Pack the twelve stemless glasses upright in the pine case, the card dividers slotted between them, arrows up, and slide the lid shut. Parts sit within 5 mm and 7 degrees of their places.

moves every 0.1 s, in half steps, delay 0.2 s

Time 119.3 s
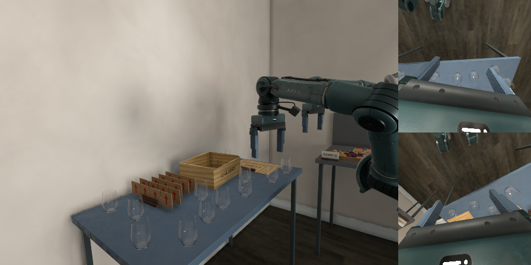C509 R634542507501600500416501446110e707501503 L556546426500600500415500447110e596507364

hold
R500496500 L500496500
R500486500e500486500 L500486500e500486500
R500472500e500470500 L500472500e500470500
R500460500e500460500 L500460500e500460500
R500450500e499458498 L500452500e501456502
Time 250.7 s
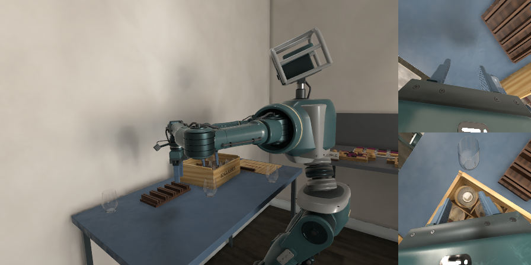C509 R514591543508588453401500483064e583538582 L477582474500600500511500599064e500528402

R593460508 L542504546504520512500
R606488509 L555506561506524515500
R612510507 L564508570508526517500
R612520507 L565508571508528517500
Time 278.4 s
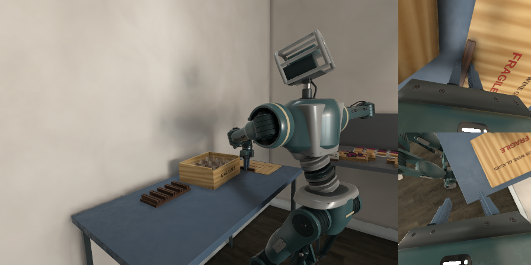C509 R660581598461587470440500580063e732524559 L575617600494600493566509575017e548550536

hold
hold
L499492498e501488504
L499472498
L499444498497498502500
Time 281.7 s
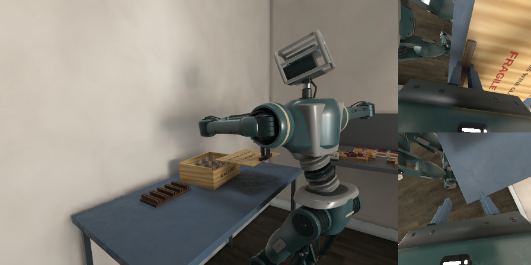C509 R660581598461587470440500580063e732524559 L585579530503600498428503569016e510534518

L500524493500496500500
L500510500
hold
L501500502501500502500
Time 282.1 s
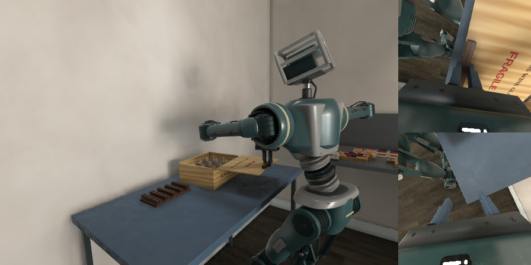C509 R660581598461587470440500580063e732524559 L586588524503600498419503559016e510538517

hold
hold
L493500500
L487502502500500500500
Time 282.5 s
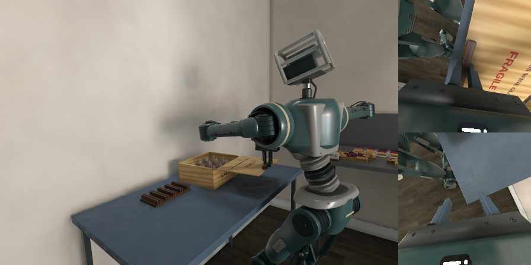C509 R660581598461587470440500580063e732524559 L586588524502600498419503559016e510539517

L485504506
L487504510
L489504508
L492506506
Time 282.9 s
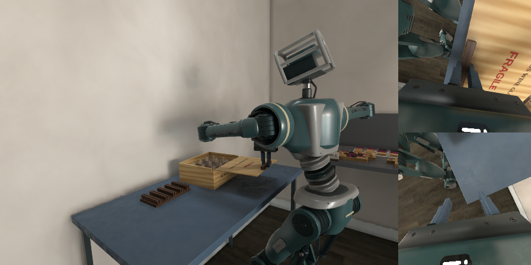C509 R660581598461587470440500580063e732524559 L584588524503600498419503559016e508539515

L494506505
L494506505
L492504506
L489502508
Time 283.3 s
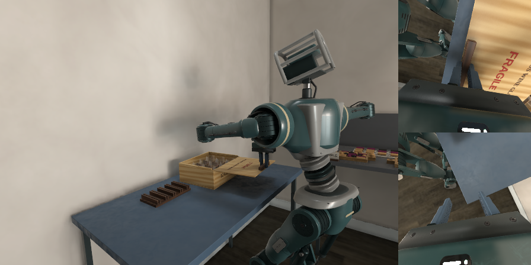C509 R660581598461587470440500580063e732524559 L582590526503600498419503559016e507539513

L484502512
L478502517
L470500520501500502500
L465500523
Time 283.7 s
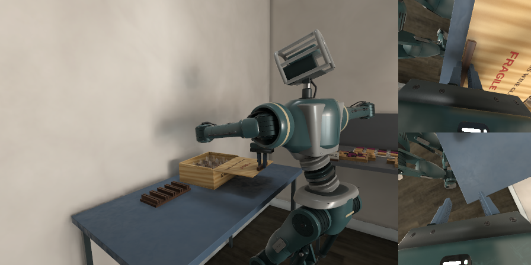C509 R660581598461587470440500580063e732524559 L580591527503600499419503559016e505539511

L471500521
L481500514
L492498506501500502500
hold
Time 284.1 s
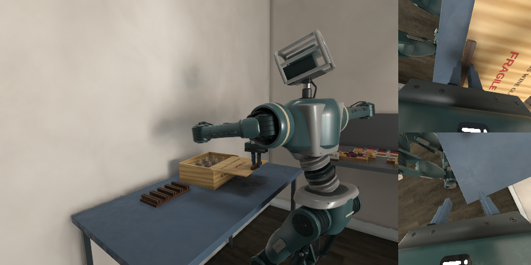C509 R660581598461587470440500580063e732524559 L573591532502600499419502559016e502538506

hold
L500500500
L497500502
L486500511
L471500521
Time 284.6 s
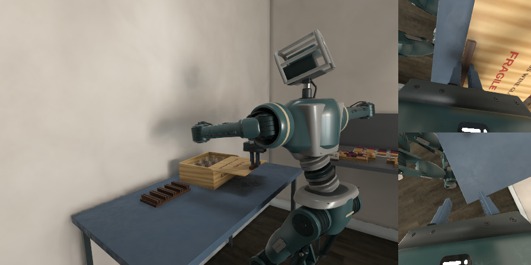C509 R660581598461587470440500580063e732524559 L572591533502600499419502559016e501538506

L453500535
L439498545
L431498551
L428500554
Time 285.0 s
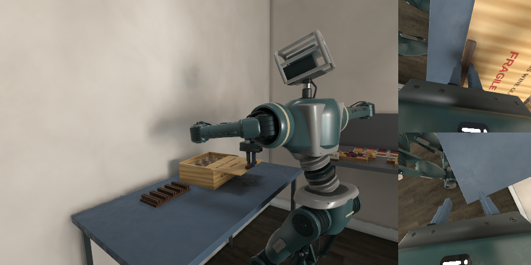C509 R660581598461587470440500580063e732524559 L568591536502600499420502559016e499537502

L428500554
L428498554
L433498550e495488494
L441498544e496490495
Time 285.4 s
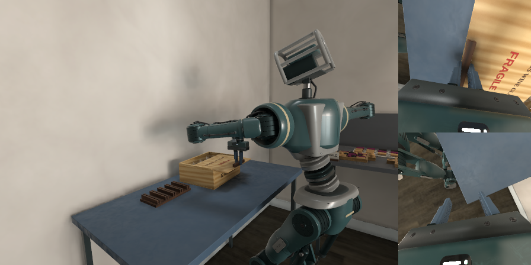C509 R660581598461587470440500580063e732524559 L551591549502600499420502559016e496536497

L455498533e499496498
L470500520e499498498
L486500511e499498498
L495500504501500502500e499500498
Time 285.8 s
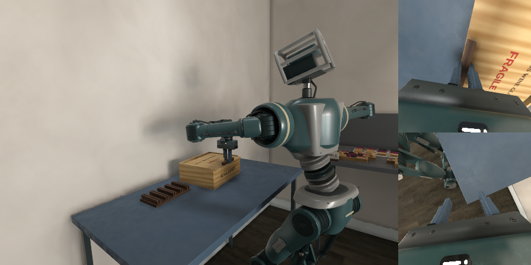C509 R660581598461587470440500580063e732524559 L538591558502600499419502559016e495535496

L497500502e499500498
Le499500498
hold
hold
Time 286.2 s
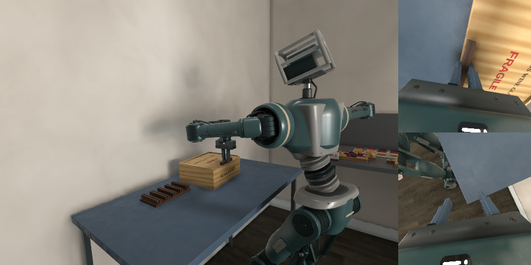C509 R660581598461587470440500580063e732524559 L537592559501600500419501559016e495535496

L497500502501500502519
hold
L498500501500500500500
hold
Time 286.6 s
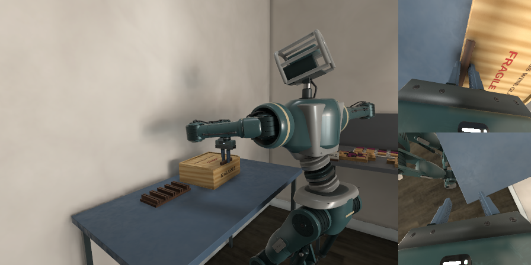C509 R660581598461587470440500580063e732524559 L537591560501600500419501559024e495535496

L502500499
L502498499
L502494499
L503476498
L505456494
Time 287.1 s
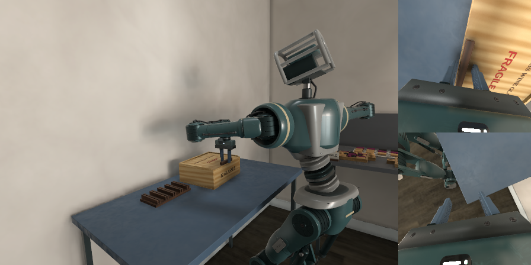C509 R660581598461587470440500580063e732524559 L537591560501600500419501559035e495535496

L513432478
L523416461e490456487
L529412451
L530418453
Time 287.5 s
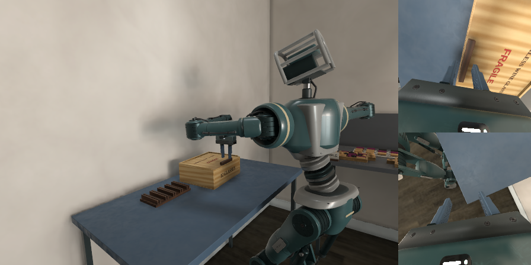C509 R660581598461587470440500580063e732524559 L538582557501600500419501559035e495531495

L523438463
L515460476
L507480490
L502494496
